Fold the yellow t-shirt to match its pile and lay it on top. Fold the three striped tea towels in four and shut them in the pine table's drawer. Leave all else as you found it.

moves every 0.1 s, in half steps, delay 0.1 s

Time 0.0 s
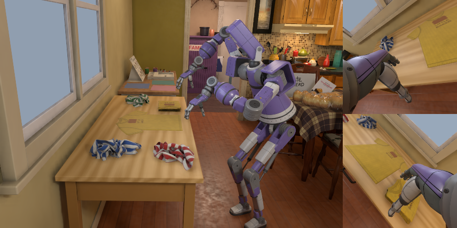C518 R531617783500600500407500464096t515488623i521606624m504606625r487607622e604518807 L539634659500600500593500536096t515512623i521394624m504394625r488393622e613610617

hold
E510505
E535516
E564529
E582537
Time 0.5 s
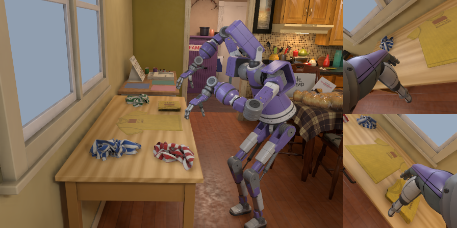C518 R531617783500600500407500464096t515488623i521606624m504606625r487607622e604518807 L539634659500600500593500536096t515512623i521394624m504394625r488393622e613610617

E577535
E553524
hold
hold
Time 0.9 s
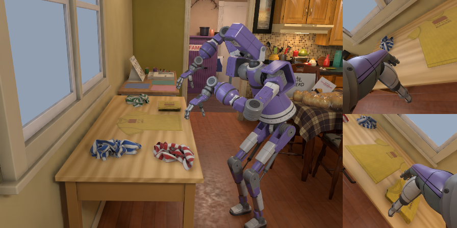C518 R531617783500600500407500464096t515488623i521606624m504606625r487607622e604518807 L539634659500600500593500536096t515512623i521394624m504394625r488393622e613610617

hold
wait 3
B501500499
B507499494
B519497485
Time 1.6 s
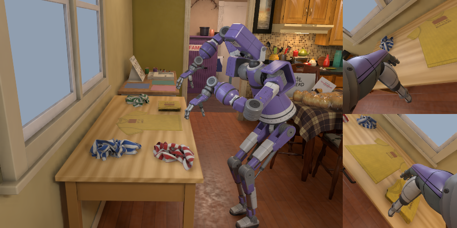C518 R531617784500600500407500464096t515488623i521606624m504606625r487607622e604518807 L539634659500600500593500536096t515512623i521394624m504394625r488393622e611610617

B533494474
B545491464
B554489456
B561487450
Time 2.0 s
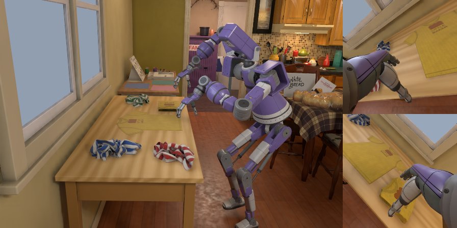C518 R524617790500600500405500470096t515488623i521606624m504606625r487607622e599518808 L524634665500600500595500530096t515512623i521394624m504394625r488393622e594610618

B564487448
B565486447
B563487449
B557488453
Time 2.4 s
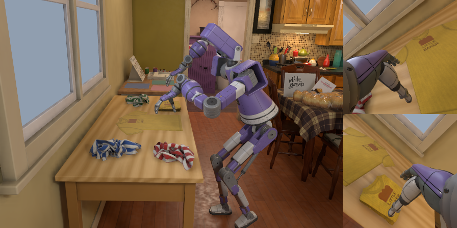C518 R506617807500600500401500486096t515488623i521606624m504606625r487607622e582518814 L486634684500600500599500514096t515512623i521394624m504394625r488393622e543610627

B550490459
B540492467
B528495477
B514497488
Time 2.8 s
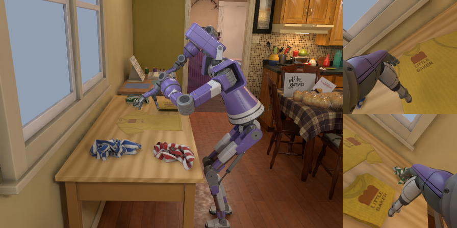C518 R497617821500600500400500497096t515488623i521606624m504606625r487607622e574518818 L463634701500600500600500503096t515512623i521394624m504394625r488393622e517610637

hold
hold
hold
hold
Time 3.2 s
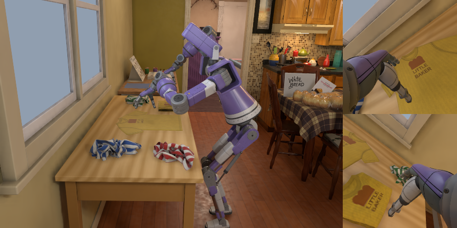C518 R497617822500600500400500498096t515488623i521606624m504606625r487607622e574518819 L462634703500600500600500501096t515512623i521394624m504394625r488393622e516610637

hold
hold
hold
hold
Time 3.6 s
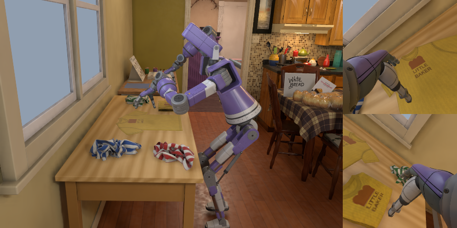C518 R497617822500600500400500498096t515488623i521606624m504606625r487607622e574518819 L461634702500600500600500501096t515512623i521394624m504394625r488393622e516610637

R498500500500500502500
R492498502498502506500
R486498504496502510500
R478496506494504516500
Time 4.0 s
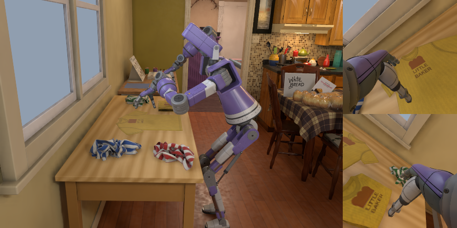C518 R495617823496600499400496499096t515488623i521606624m504606625r487607622e575520820 L461634702500600500600500501096t515512623i521394624m504394625r488393622e516610637

R472494508492506522500
R466494509490508526500
R460494511488512530500
R454494513486514532500e521564550
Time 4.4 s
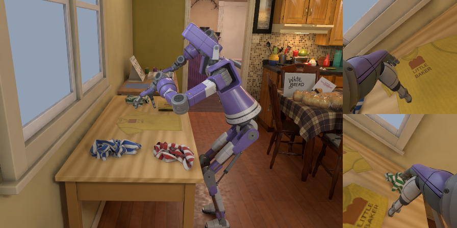C518 R487615824478597492402479506096t515488623i521606624m504606625r487607622e579527828 L461634702500600500600500501096t515512623i521394624m504394625r488393622e516610637

R452494515485516534500e521576552
R448498517485520536500e517588554
R446502515488522532500e507594550
R442508511486524528500e493600546
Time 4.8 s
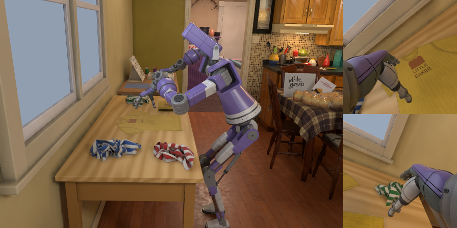C518 R476614827455588487412458522096t515488623i521606624m504606625r487607622e582544838 L461634703500600500600500501096t515512623i521394624m504394625r488393622e515610637

R440516503484524524500e487608542
R438524493484524520500e471616534
R438530479486524514500e458616523
R435536461486522508500e442616515
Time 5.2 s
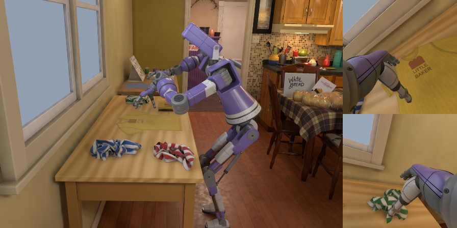C518 R463619826441580487424450541096t515488623i521606624m504606625r487607622e576567845 L461634703500600500600500501096t515512623i521394624m504394625r488393622e515610637

R435536443486516500500
R435538423488510492500e418600489
R437536403492504486500e406592477
R440528391500496480500e397572464
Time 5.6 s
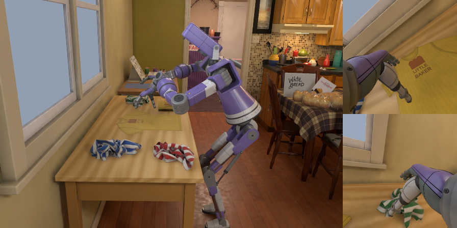C518 R451625814442580485426456551096t515488623i521606624m504606625r487607622e565584845 L461634703500600500600500501096t515512623i521394624m504394625r488393622e515610637

R446522389508486472500
R453514399519476466500
R465510409523468466500e413528451
R473502418522462468500e425518453
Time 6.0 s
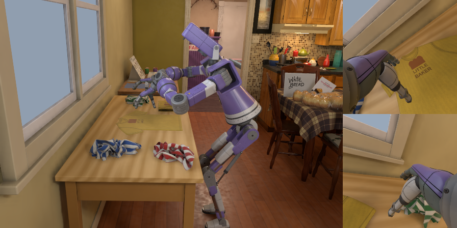C518 R441630793462591487413469539096t515488623i521606624m504606625r487607622e544596837 L461634703500600500600500501096t515512623i521394624m504394625r488393622e515610637

R481496420520460472500e433512453
R489490422518458476500e441504455
R495486422516456478500e447500457
R499482424514454480500e451496457
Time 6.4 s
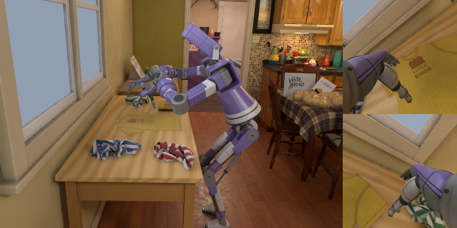C518 R439629774486599493401486505096t515488623i521606624m504606625r487607622e527599825 L461634703500600500600500501096t515512623i521394624m504394625r488393622e515610637

R501482430512456484500e457492461
R503480436510458488500e463494463
R507482444508464490500e468496468
R507484454506470492500
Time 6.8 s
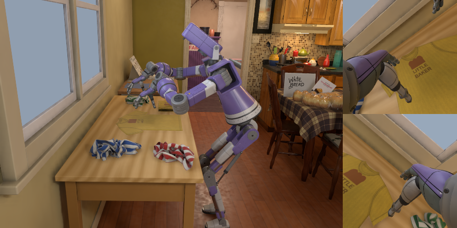C518 R440626762496600497403495478096t515488623i521606624m504606625r487607622e520598819 L461634702500600500600500501096t515512623i521394624m504394625r488393622e515610637

R507486464504476494500
R504490474502482496500
R502494484502488498500
hold
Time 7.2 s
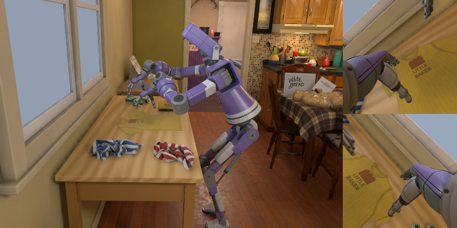C518 R441623756500600500407500462096t515488623i521606624m504606625r487607622e516596814 L461634703500600500600500501096t515512623i521394624m504394625r488393622e515610637

R500498498
hold
hold
R496504498t500501501i500499501m500498500r500498500 L484500490500504500500t500499500i500501500m500502500r500502500
R488510494t500505502i500497501r500494500 L464502477500510500500t500495501i500503501r500506500
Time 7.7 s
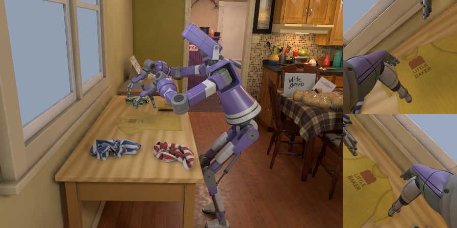C518 R441623755500600500408500461096t515488623i521605624m504606625r487606622e516596813 L461634702500600500600500500096t515512623i521395624m504394625r488394622e516610637

R480520490500498500500t500521504i500489503m500493501r500494500 L441504463500516500500t500479504i500511503m500507501r500507500
R474528486t500508501i500493501m500496500r500497500 L427508457500520500500t500493501i500507501m500504500r500503500
R472536486500496500500t500508500i500490500m500492500r500495500 L419514451500524500500t500496500i500510500m500508500r500505500
R472542486t500498498i500492499m500489500r500492500 L421520453500526502500t500500499i500508499m500511500r500508500
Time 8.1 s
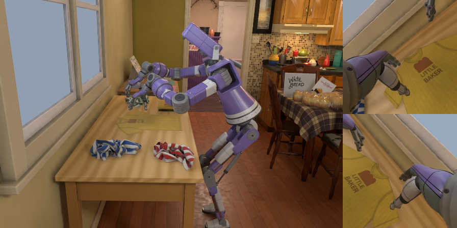C518 R436628752500600500408500460081t515501625i521595626m504600626r488600622e513598809 L447636694501600500599499487083t515500625i521405626m504400626r488400622e516608634

R472552488500496502500t500505499i500492499m500489500r500488500 L425526455502528502500t500493499i500509499m500512500r500512500
R474558490t500509500i500490500m500489500r500488500 L433532463502528502500t500490500i500510500m500512500r500512500
R476562494500496500500t500511500i500489500m500488500r500488500 L444538473500528502500t500491500i500511500m500512500r500512500
R478564494t500510500i500488500m500488500r500488500 L458542483500528502500t500490500i500511500m500512500r500512500
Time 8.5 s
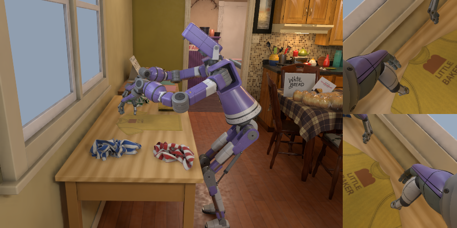C518 R431638750500600500409500458064t515507625i521585626m504587626r488587622e512601806 L434641686500600500595500470064t515493625i521416626m504414626r488413622e516607634

R480576496t500509500i500495500m500490500r500490500 L470558492500520500500t500491500i500505500m500505500r500510500
R484580498t500508500i500495500r500495500 L478572498t500491500i500505500m500506500r500505500e498516518
R490572502t500502500m500496500r500496500 L488570500t500494499i500506499m500504499r500504500
R494554502t500503500r500498500 L494556500500500502500t501480496i500515497m500510498r500502500
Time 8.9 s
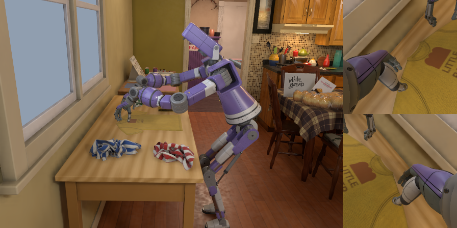C518 R427655750501600500410501457042t515518625i521575626m504575626r488576622e512608800 L428655685501600500591499459042t515482625i521426625m504424626r488424622e515610638

R496526500t500507499i500495499m500497499 L498528500t500499500i500501500m500502500
Rt500502500i500499500m500500499 L500510500i500496501
Ri500501500 Lm500497501
Rm500501500
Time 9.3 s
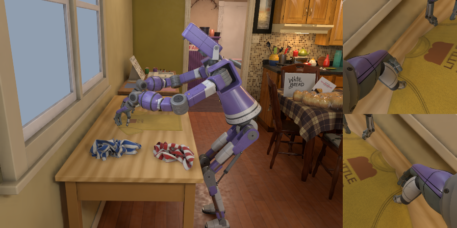C518 R427659750500600500410500457036t515522624i521572625m504573625r488575622e512610799 L428659685500600500591500459036t515478624i521428625m504427625r488425622e515611639

R500502500 L500502500m500499500
R500508500 L500510500
R500516500 L500518500
R500520500 L500520500
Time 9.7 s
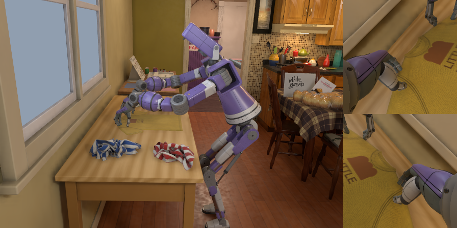C518 R427660750500600500410500457039t515520625i521574625m504574625r488575622e512610798 L428660685500600500591500459040t515481625i521426625m504426625r488425622e515612639

R500522500 L500520500
R500516500 L500516500
R500512500 L500512500
R500512500500498500500
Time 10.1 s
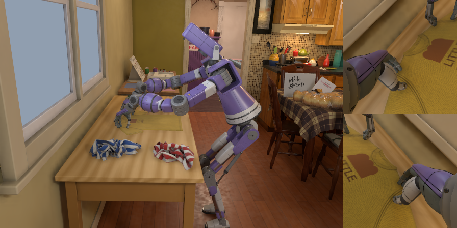C518 R427662750500600500410500457039t515520625i521574625m504574625r488575622e512611798 L428662685499600500591501459040t515481625i521426625m504426625r488425622e515613640

hold
R500510502 L502510500
Lt500499500
Rt501500499
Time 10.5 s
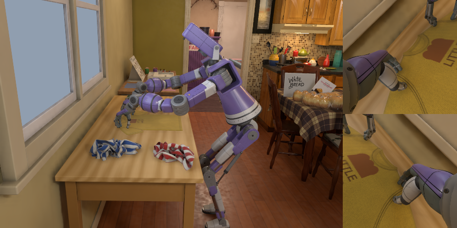C518 R427662749500600500410500456040t515520624i521574625m504574625r488575622e512611798 L428662685499600500591501459040t515481625i521426625m504426625r488425622e515613640

R500508502t501502499i500498500m500498500r500497500 Lt500497500i500502500m500502500r500503500
Rt501507499i500497500m500499500r500494500 L500508500t501490498i500505499m500503499r500506500
Rt501518497i500491498m500496499 Lt502480496i500510498m500505499
Rt502528492i500485496m500494498 Lt502474493i500514497m500507498r500504500
R500508502t503533487i499480494m500490497r500498500 Lt502477493i500513497m500507498r500503500
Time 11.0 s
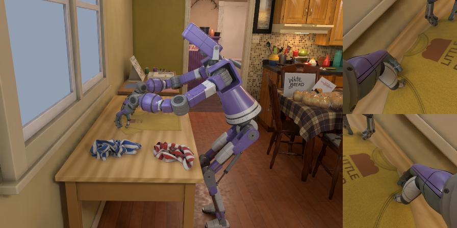C518 R427663749500600500410500456019t516535621i521566624m504570624r488569622e512612798 L427663685500600501591501459016t516464621i521435624m504431624r488431622e515613640

Rt503524490m500491498r500497500 L502506498t501485495i500511498m500507499r500505500
R502504500t501507499i500493499m500495500r500495500 L502506498t500498500i500505499r500506500
R502506502t500497503i500497500m500499501r500495500 Lt499505503i500501501m500502501r500505500
R500508502t499493505i500498501m500500502r500495500 L500508500t499507503r500504500
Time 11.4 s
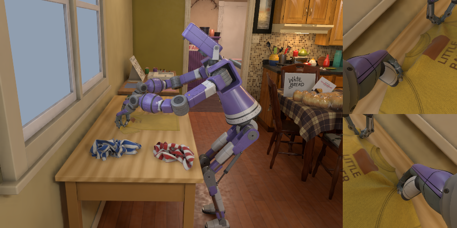C518 R427663749499600500410499456000t517549617i521559623m504562623r488565622e513612798 L428663685499600501591501459001t517455619i521440623m504437623r488437622e516613640

Rt499492504i500500501r500495500 Lt499508503i500499501m500500501r500503500
Rt499492504 L502510498t499506502r500503500
Rt499493502i500502501r500496500 Lt499506502i500498501
Rt499493502r500498500 Li500497501m500499501
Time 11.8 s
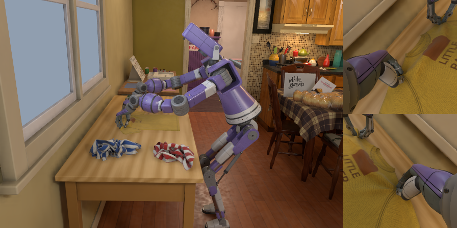C518 R427663749499600500410499456002t516543621i520558623m504562624r488560622e513612798 L428663685499600501591501459008t515462622i521441624m504438624r488441622e516613640

Rt499491502i500503501m500502501r500501500 Lt500506502i500496501r500498500
Rt499488503i501506502m500504501r500506500 L500510498t500508502i500494502m500497501r500495500
Rt499486503i501508502m500505501r500508500 Lt500510502i500494502m500496501r500492500
Rt499487503m500505501r500507500 Lt500510502i500494501m500496501
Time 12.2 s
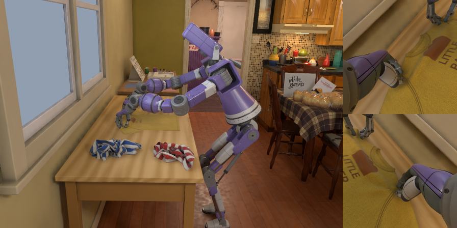C518 R427663749499600500410499456012t516536622i521561624m504564624r488564622e513612798 L427663685499600501591501459014t515466623i521438625m504436625r488436622e516613640

Rt499487502i500507501m500503501 Lt499509502i500494501m500497501
R500510502t500493502i500502501m500499501r500499500 L500510498t500504502i500498501m500501501r500501500
Rt500501501i500499500m500499500r500494500 Lt500498500i500502500m500501500r500507500
R502510502t501510498i500494499m500497499 L502510498t501491498i500506499m500502499
